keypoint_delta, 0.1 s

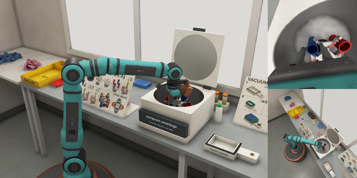R 202 815 1432, 0 100 1, -25 -1 97, 50. Base. Camera 1773, -1 44 90, 100 3 0

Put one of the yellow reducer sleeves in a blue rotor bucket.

R500498500501501499501501499 B500500500
